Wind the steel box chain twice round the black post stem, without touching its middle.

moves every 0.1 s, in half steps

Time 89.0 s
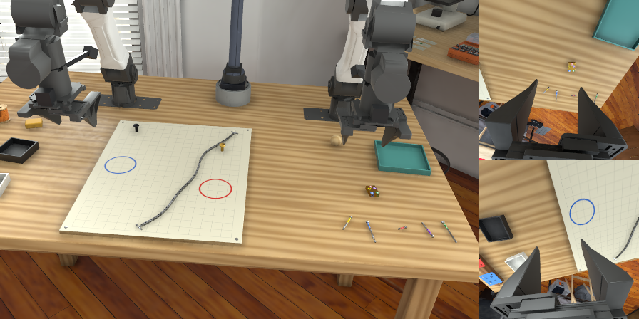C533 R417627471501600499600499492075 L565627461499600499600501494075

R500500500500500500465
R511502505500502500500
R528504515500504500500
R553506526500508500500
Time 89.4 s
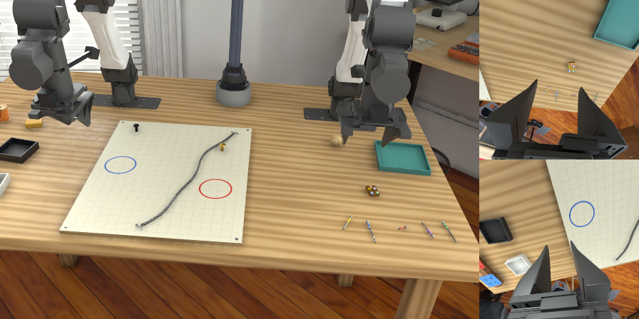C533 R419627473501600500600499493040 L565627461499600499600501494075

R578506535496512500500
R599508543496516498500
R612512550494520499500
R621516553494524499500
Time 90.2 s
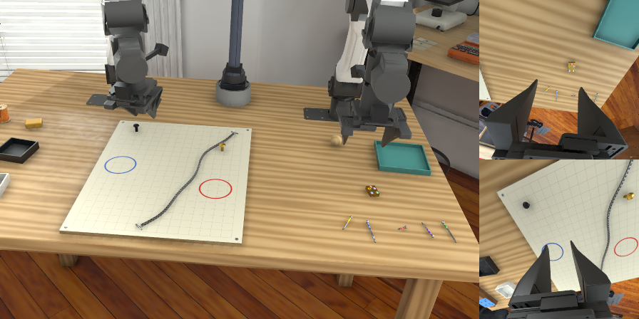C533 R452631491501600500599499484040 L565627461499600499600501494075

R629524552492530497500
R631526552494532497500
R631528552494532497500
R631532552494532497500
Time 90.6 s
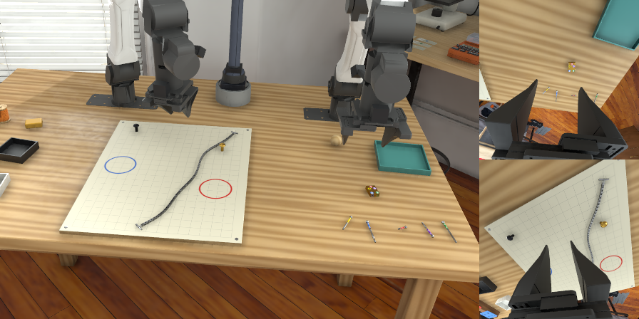C533 R472635501502600498597498476040 L565627461499600499600501494075

R629536552494532497500
R624538546496532498500
R615538541496530498500
R598534531494528499500
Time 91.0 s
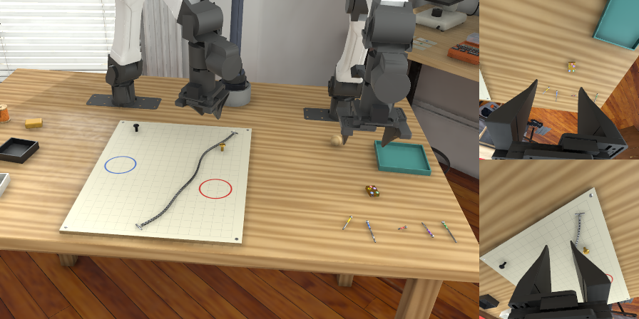C533 R489641511502600498595498468040 L565627461499600499600501494075

R579530523494524497500
R558524516
R541518507496516496500
R526512501
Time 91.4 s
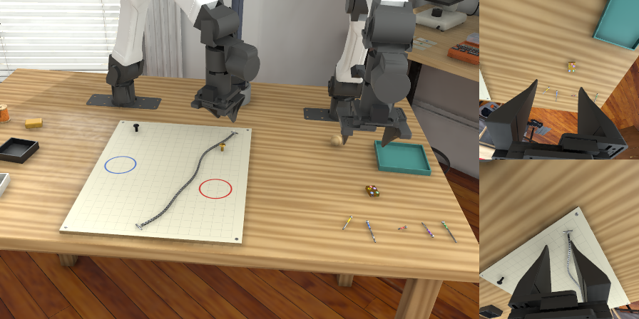C533 R497644514502600496593496462040 L565627461499600499600501494075

hold
hold
hold
hold
R504504498
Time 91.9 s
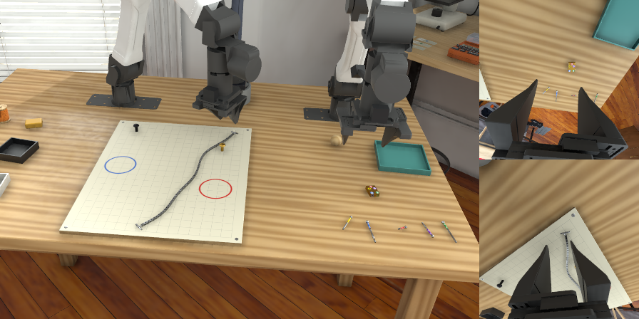C533 R499644514503600496591495460040 L565627461499600499600501494075

R514512496
R524522497498502500500
R528532495
R528536495496502498500
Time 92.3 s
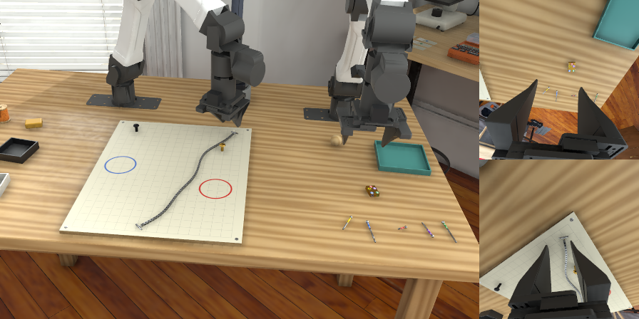C533 R501648515502600496592497460040 L565627461499600499600501494075

R521536494
R515534492
R509528493
R507524493
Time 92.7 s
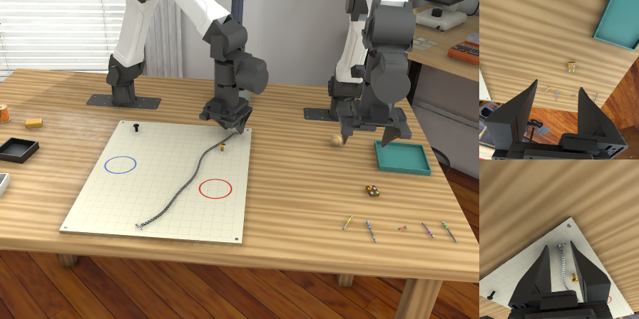C533 R502652515502600495592496460040 L565627461499600499600501494075

hold
hold
hold
R503506494498502498475
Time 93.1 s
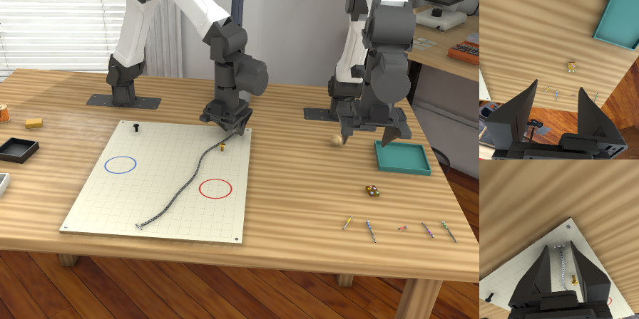C533 R503653515503600495591495460039 L565627461499600499600501494075

hold
R502506496
R502506498498502500492
hold
hold
R502506496
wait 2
R498494496
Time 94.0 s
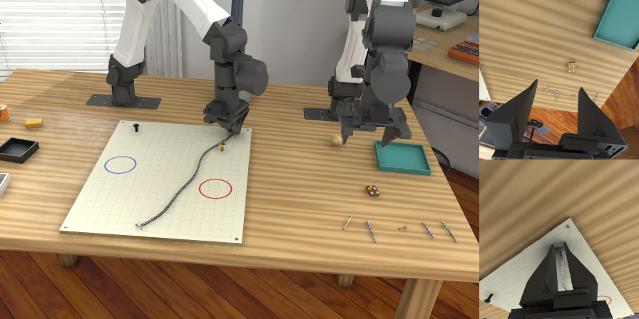C533 R503653514503600495591495460019 L565627461499600499600501494075

R490480499
R476474503
R458472507
R429484514
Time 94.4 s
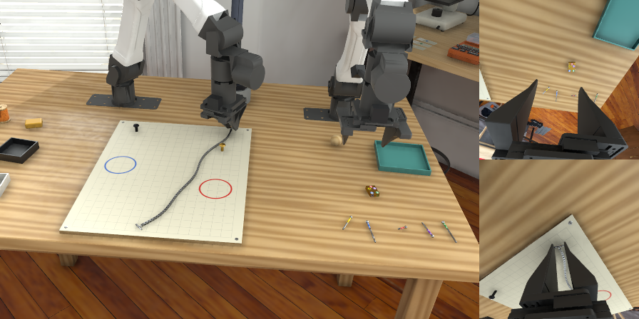C533 R501650514505600494591493459019 L565627461499600499600501494075

R404492519
R382498523
R370498525498496502500
R368500525
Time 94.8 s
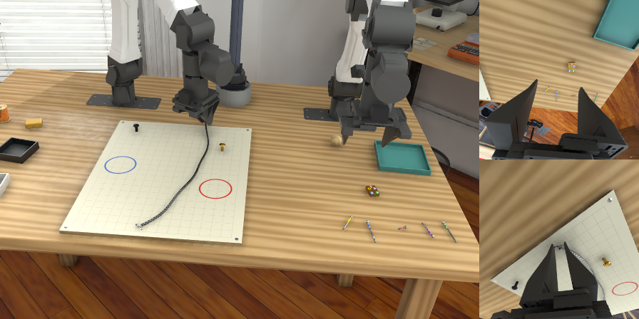C533 R482649518502600495590496456019 L565627461499600499600501494075

R366500525
R364500526
R364500528498490502500
R372500527
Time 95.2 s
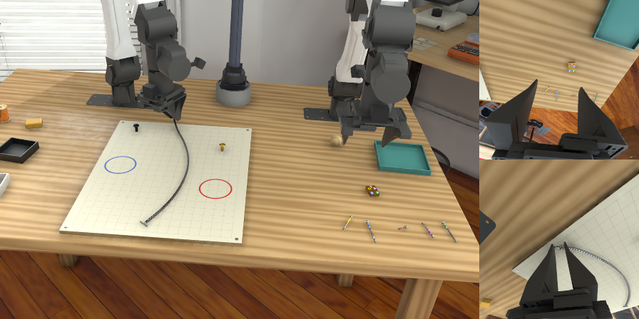C533 R462649521503600493589495454019 L565627461499600499600501494075

R382502527500488504500
R400502525501488506500
R424502523
R450500518
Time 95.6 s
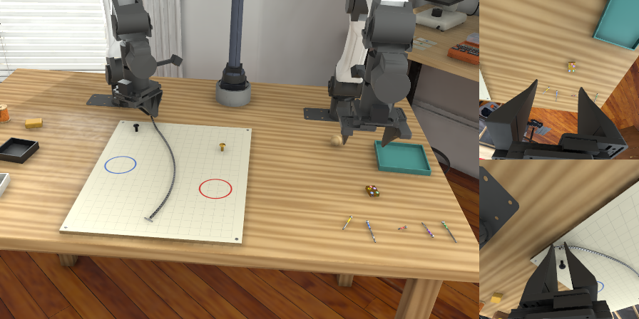C533 R447649524501600492589496455019 L565627461499600499600501494075

hold
hold
hold
hold
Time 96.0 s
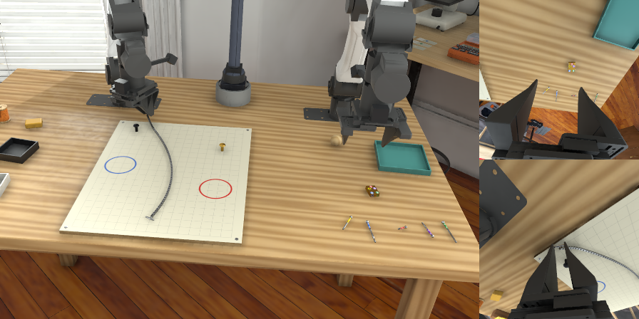C533 R445649525501600493591496458019 L565627461499600499600501494075

R479506508
R459508509
R436510503502498504500
R423506495
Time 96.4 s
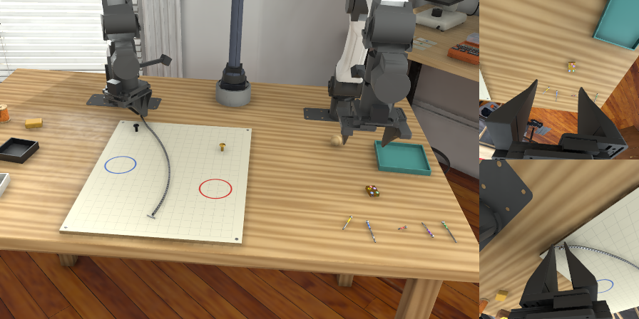C533 R439650525500600493589497455019 L565627461499600499600501494075

R417504477503492506500
R419502459
R432502435500486504500
R450500415498486504500
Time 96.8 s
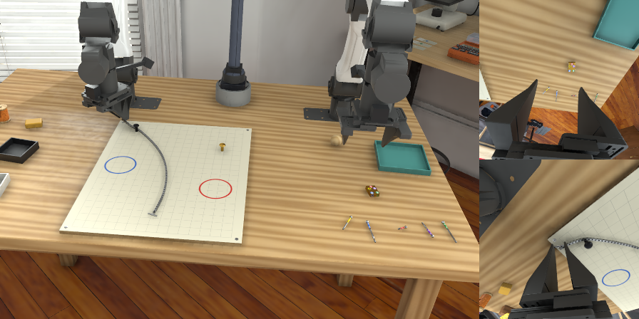C533 R428650519498600496589500454019 L565627461499600499600501494075

R477500402
R501500399
R528500406
R551500418496496500500
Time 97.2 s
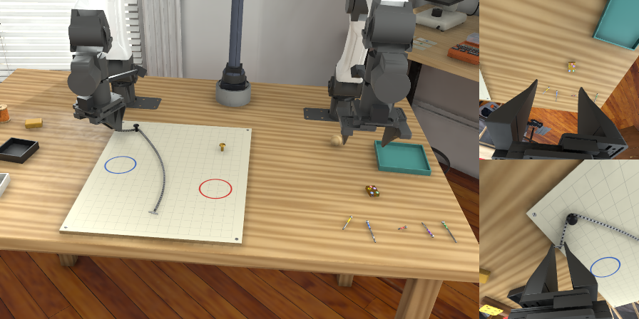C533 R427650507497600496591501459019 L565627461499600499600501494075

R573500437496500498500
R588500460
R593500489498506496500
R593500518
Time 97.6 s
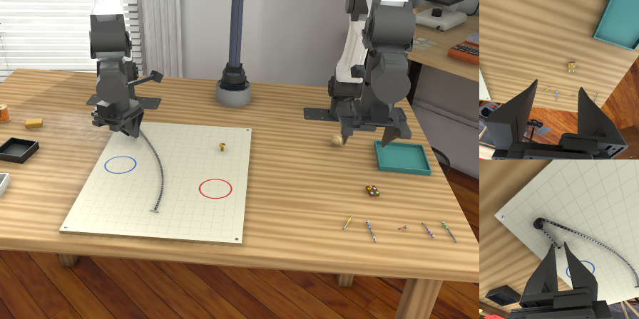C533 R441650500499600494593499463019 L565627461499600499600501494075

R580500545500510496500
R566500565
R541498580
R520498588500510496500
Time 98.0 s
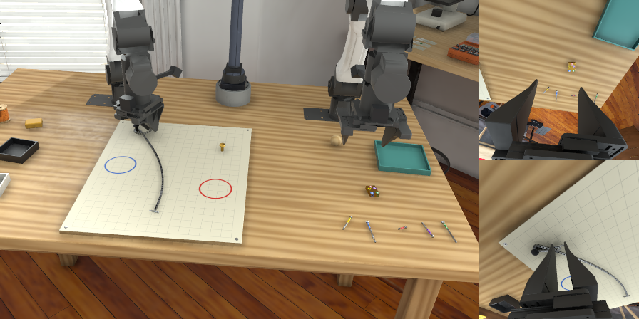C533 R451650509500600493593498463019 L565627461499600499600501494075

R488500590
R462502587
R438502571502506500500
R422502553502504502500
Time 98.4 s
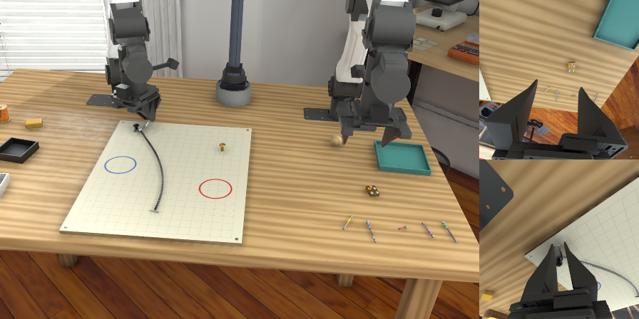C533 R447650520501600492591496459019 L565627461499600499600501494075

R410500526504500504500
R406500503505494506500
R414500473505490506500
R428502450505486506500
